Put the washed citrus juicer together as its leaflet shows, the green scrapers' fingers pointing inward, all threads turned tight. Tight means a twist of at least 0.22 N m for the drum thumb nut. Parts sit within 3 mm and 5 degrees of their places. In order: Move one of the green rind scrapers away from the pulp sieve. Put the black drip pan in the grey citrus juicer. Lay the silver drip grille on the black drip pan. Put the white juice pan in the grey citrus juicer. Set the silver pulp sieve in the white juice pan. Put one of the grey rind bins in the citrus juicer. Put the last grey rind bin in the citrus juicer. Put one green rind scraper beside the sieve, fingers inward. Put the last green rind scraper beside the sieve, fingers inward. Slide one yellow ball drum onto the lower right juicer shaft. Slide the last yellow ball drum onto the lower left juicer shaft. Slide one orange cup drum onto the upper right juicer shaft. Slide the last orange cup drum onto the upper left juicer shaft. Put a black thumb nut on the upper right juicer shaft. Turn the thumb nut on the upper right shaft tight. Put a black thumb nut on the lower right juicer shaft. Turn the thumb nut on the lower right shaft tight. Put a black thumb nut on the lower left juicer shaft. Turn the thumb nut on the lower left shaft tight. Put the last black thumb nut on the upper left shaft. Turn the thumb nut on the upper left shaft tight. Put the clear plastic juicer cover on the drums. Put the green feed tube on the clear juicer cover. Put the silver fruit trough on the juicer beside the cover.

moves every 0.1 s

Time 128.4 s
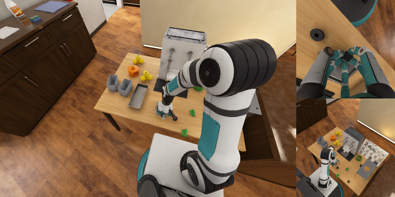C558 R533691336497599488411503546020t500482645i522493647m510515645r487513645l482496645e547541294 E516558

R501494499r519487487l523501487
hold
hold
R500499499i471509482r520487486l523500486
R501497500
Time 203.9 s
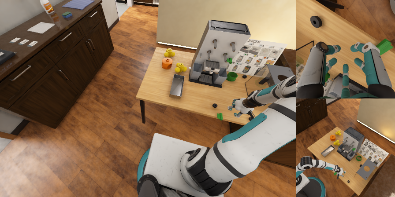C558 R671686344530593523425508566053t500465647i533489646m520528647r480528647l467489647e601550287 E516558

R548490516512487475500r499501500
R545489516512487477500
R541488513511487480500
R532489509510490484500
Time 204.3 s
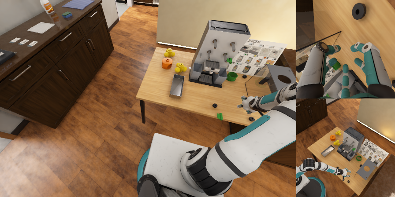C558 R690681351550574545419523553054t500465647i533489647m520529647r479528647l467489647e607554286 E516558

R521493506507493488500
R511495503504496493500
hold
hold
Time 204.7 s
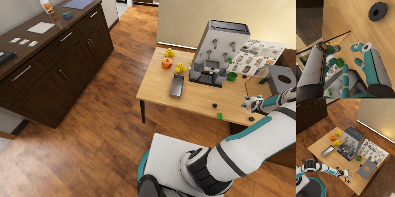C558 R695679353554567551418527551054t500465647i533489647m520529647r479528647l467489647e610556286 E516558

hold
hold
B495503500
B488508500
B479514500
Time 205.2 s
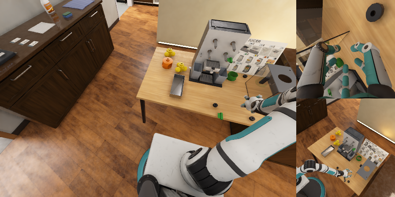C558 R694680352554567551418527551054t500465647i533489647m520529647r479528647l467489647e609556285 E516558

B471520500
B464524499
B458528499
B453531500
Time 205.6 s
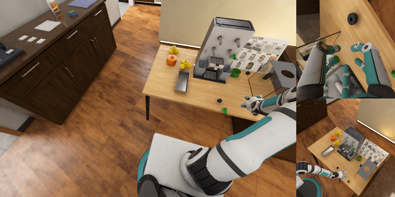C558 R694679352554567551418527551054t500465647i533489647m520529647r479528647l467489647e609556285 E516558

B449534500
B446536499
B445537499
B446536500
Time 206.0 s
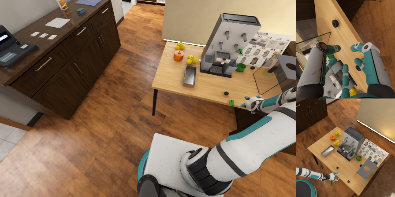C558 R695679352554567551418527551054t500465647i533489647m520529647r479528647l467489647e607556283 E516558

B448535500
R500500500 B451533499
B455530499
B460526500
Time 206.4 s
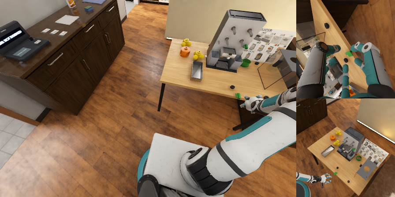C558 R695679353554567551418528551054t500465647i533489647m520529647r479528647l467489647e610556286 E516558

B467522500
B475517500
B483511500
B492505500
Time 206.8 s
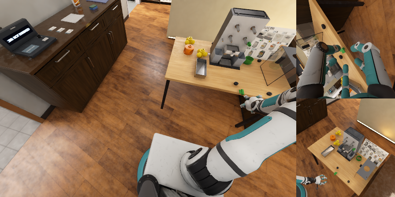C558 R695679353554567551418528551054t500465647i533489647m520529647r479528647l467489647e611556286 E516558

hold
hold
hold
hold
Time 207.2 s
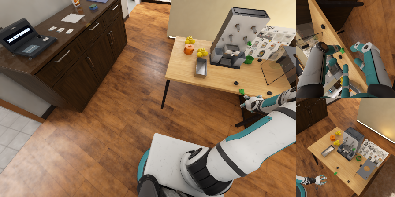C558 R695679353554567551418527551054t500465647i533489647m520529647r479528647l467489647e610556286 E516558

R500499500
R504503504502497498500
R508509510504494495500
R513516517506492492500
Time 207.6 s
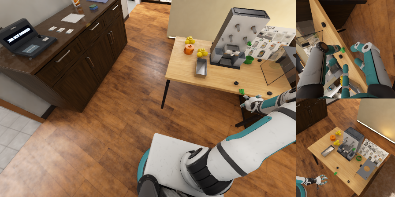C558 R697681355554564555417529548054t500465647i533489647m520529647r479528647l467489647e613559287 E516558

R517520523509489489500
R517524525511486487500
R515526526513484486500
R513525525514484485500
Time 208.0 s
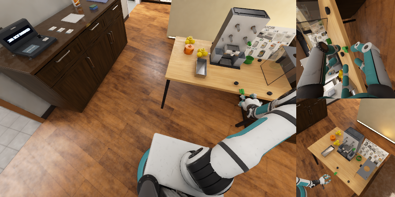C558 R704691367551544574415538536054t500465647i533489647m520529647r479528647l467489647e625578292 E516558

R510524521514484485500
R506520517515484485500
R503517513515486485500
R501513508513488487500
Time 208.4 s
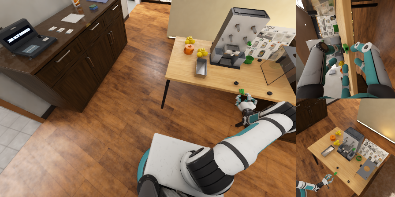C558 R707700376538516591418551525054t500465647i533489647m520529647r479528647l467489647e634605292 E516558

R499509505511490489500
R498505503508493491500
R498503501506496494500
R499501500503498497500
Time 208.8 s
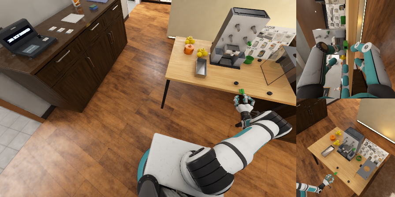C558 R707703378528500596422558523054t500465647i533489647m520529647r479528647l467489647e636620291 E516558

R499499499
R499498499
hold
hold
hold
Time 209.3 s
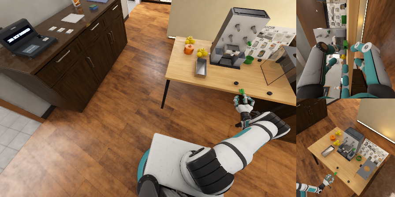C558 R707703378528500596422559523054t500465647i533489647m520529647r479528647l467489647e636621290 E516558

R500499504
R502499510501500499500
R503498515
R504498517
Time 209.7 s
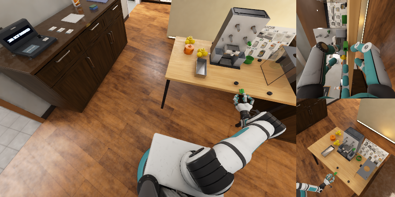C558 R707704381528499596423559523054t500465647i533489647m520529647r479528647l467489647e635624292 E516558

R504499518
R504498517
R503498512
R501498507
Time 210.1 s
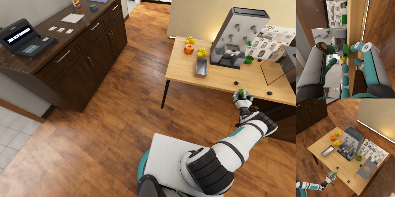C558 R710703389528498596423559523054t500465647i533489647m520529647r479528647l467489647e633629294 E516558

hold
hold
hold
Rt500504500i497501500m498497500r502497500l504502500
Rt500505500i495501500m497495500r503496500l505502500
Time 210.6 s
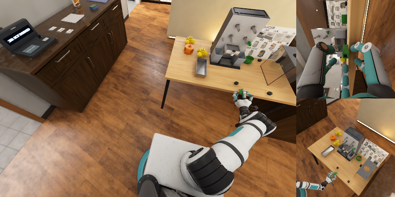C558 R710703390528499596423559523053t500466647i533489647m520528647r480528647l468489647e633629295 E516558

Rt500506500r503496500l505502500
Rt500506500i495502500m497495500r503496500l505502500
Rt500505500i495502500m497495500r503496500l505502500
Rt500505500i495502500m497496500r503496500l505502500
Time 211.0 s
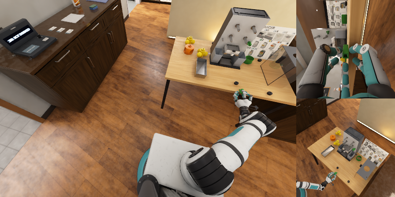C558 R710703390528499596423559523041t500472647i528491647m517523647r483524647l473491647e633629295 E516558

Rt500505500i495502500m497495500r503495500l505502500
Rt500506500i495502500m497495500r503495500l506502500
Rt500500499i500499500m497495500r503495500l506502500
Rm496495500r504495500l506502500
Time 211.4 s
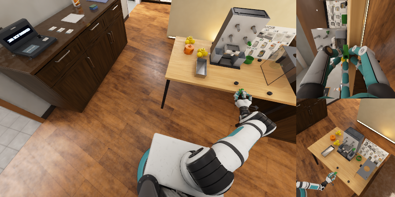C558 R710703390528499596423559523029t500477647i524494647m513517647r487518647l480494647e633629295 E516558

Rt500498499m496495499r504495499l506502499
Rm496495499r504495499l506502499
Rm496495499r501499499l506502499
Rm497496500l505501500
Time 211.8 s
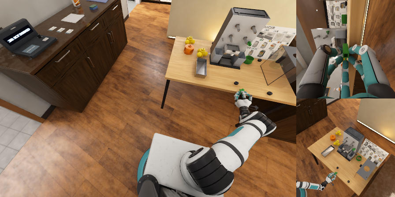C558 R710703390528499596423559523022t500475646i526492647m509512646r490514647l487496646e633629295 E516558

Rm497496500l504501500
Rm497496500l505501500
Rm497496500l505502500
Rm496495501l506502501
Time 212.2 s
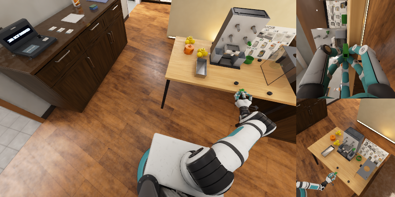C558 R710703390528499596423559523020t500475646i526492647m506508647r489515646l491497647e633629295 E516558

Rt500501500i497501499m498498499r501499500l506502502
Rt500505498i492503496m495494494r504494497l507503494
Rt500509496i487505494m492490490r508490494l514505488
Rt500511495i485504493m490487488r509488492l516506485
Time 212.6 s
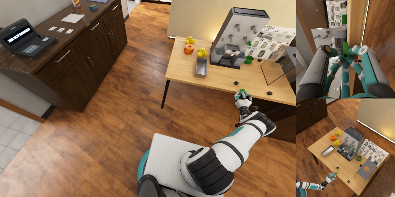C558 R710703390528499596423559523015t500477646i522494645m506506646r491512645l494496648e633629295 E516558

Rt500509496i488501495r507491493l515507487
Rt500506497i493497498m490492493r504495496l511509490
Rt500505498i495496499m491495495r503497498l509509492
Ri495495499
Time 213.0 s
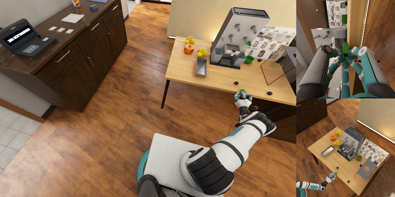C558 R710703390528499596423559523013t500478645i521496645m506505646r492511644l494496646e633629295 E516558

Rl509509492
R499497499i494495498
R499495498
R499491496i494494498m490495494l510510492
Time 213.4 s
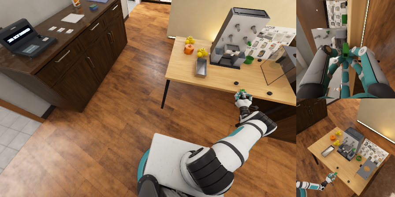C558 R710703390528499596423559523014t500477646i521495645m506505646r492511644l493496646e633628295 E516558

R498488493
R497484490
R495483488
R495484488
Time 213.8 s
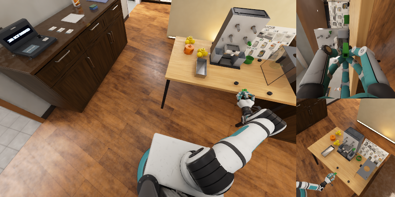C558 R709698387528499596423559523014t500477646i521495645m506505646r492511644l493496646e634619294 E516558

R496487490t500506497i493494498m489495493l511511491
R497491493
hold
hold
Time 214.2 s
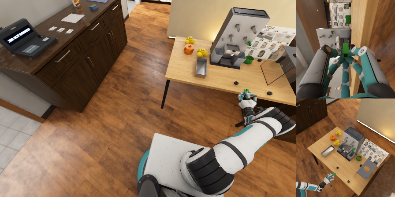C558 R708693383528499596423559523014t500478645i521495645m506505645r492512645l493497646e635614292 E516558

hold
R499498499
R497496501501500502500
R494492504502500506500m488495493r504495497l511512490
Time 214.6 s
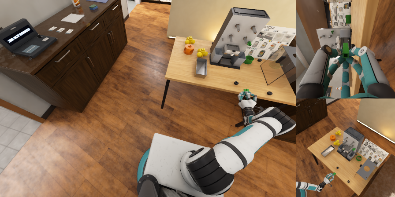C558 R707693384528498596421557524014t500478645i521495645m506505645r492512645l493497646e635614293 E516558

R490486507504499511500
R486481509505500516500
R482477512507500521500
R478473514508500524500t500506497m487494493l512512490
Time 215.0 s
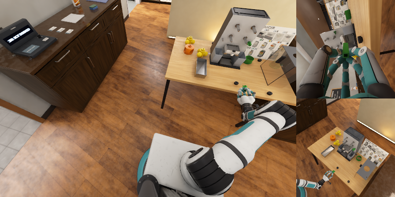C558 R701684388528497596409531528014t500478645i521495645m505506646r492512645l493497646e632605296 E516558

R477471514508500526500t500507497i491493497m486493492r505493496l513512489
R476469514509500527500t500509496i490493497m485492491r506492495l514513488
R475469514509500527500i490493496m485492490
R474470513509499526500l513513489
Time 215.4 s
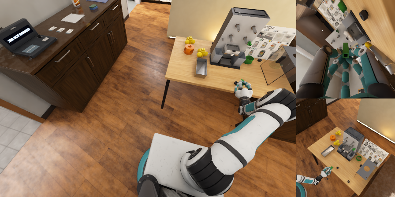C558 R690671395530497595405487529013t500478645i520495645m505505646r492512645l493497646e626591300 E516558

R474470512509499526500t500508496
R473469512509500527500
R473469512509500527500
R473470511509499526500
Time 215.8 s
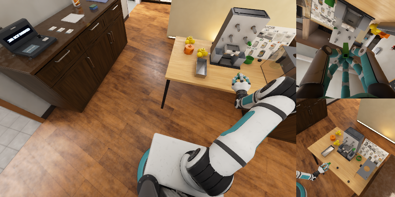C558 R680660400531496595417451525013t500478645i520495645m505505646r491511645l493497646e617578302 E516558

R475471509508499525500
R477474508507500522500
R481479506506500518500
R486485504505499513500
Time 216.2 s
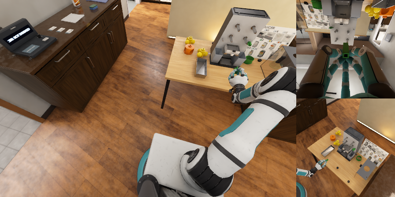C558 R669648404532496595440422517013t500478645i520495645m505505646r491511645l493497646e609568302 E516558

R491490502503499508500
hold
hold
hold
hold
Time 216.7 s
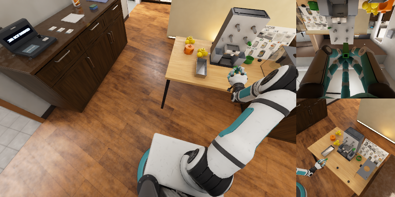C558 R668647404531497595444419516013t500478645i520495645m505505646r491511645l493497646e607566302 E516558

hold
B505497500
B514493500
R501500501 B523489500
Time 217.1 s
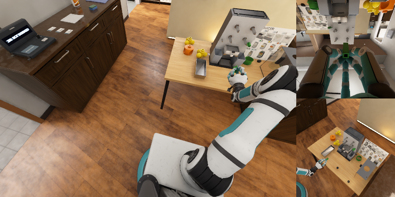C558 R668646404531496595444419515013t500478645i520495645m505505646r491511645l493497646e607566301 E516558

B532485501
B539481501
B543479501
B546477501
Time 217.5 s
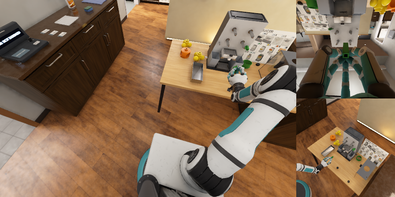C558 R668647404531497595444419516013t500478645i520495645m505505646r491511645l493497646e607566302 E516558

B548477501
B547477501
B544478501
B539481500
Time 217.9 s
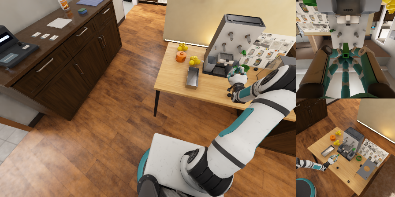C558 R668647404531497595444419516013t500478645i520495645m505505646r491511645l493497646e605566300 E516558

B533484500
B525488501
B517492501
hold
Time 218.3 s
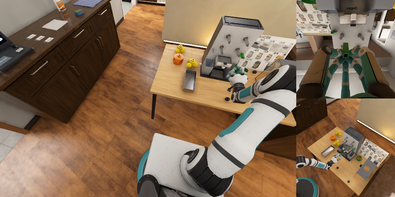C558 R668647404531496595444419515013t500478645i520495645m505505646r491511645l493497646e606566301 E516558

hold
hold
hold
hold
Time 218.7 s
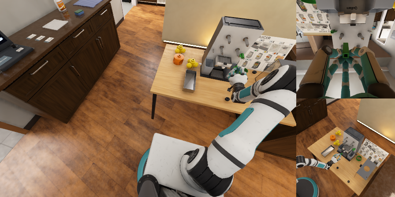C558 R668646404531496595444419515013t500478645i520495645m505505646r491511645l493497646e607566302 E516558

Rt500509495i491493497r506493495
hold
hold
R496500503501500504500
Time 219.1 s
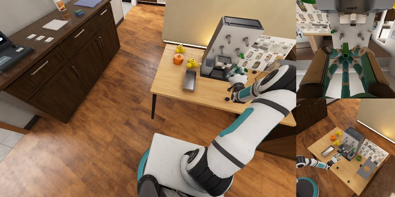C558 R668647404531497595445418515013t500478645i520496645m505505646r492512645l493497646e607566302 E516558

R493501508503499510500
R488502513505499516500
R485503516507499521500
R483504519508499525500
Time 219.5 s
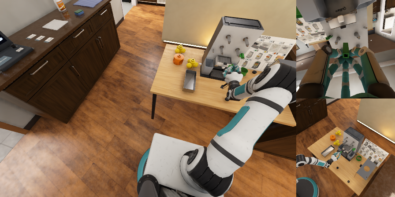C558 R662648411531497595469405507013t500478645i520496645m505505646r492512645l493497646e605567305 E516558

R481504521508499527500
R480504522508500528500
R481505522508500529500
R481505522509500529500
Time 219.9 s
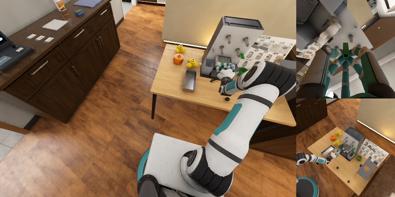C558 R654651421531498595513401494013t500478645i520496645m505505646r492512645l493497646e600570311 E516558

R482504521509501528500
R483504521509501528500
R485503521510501528500
R488503521509502528500
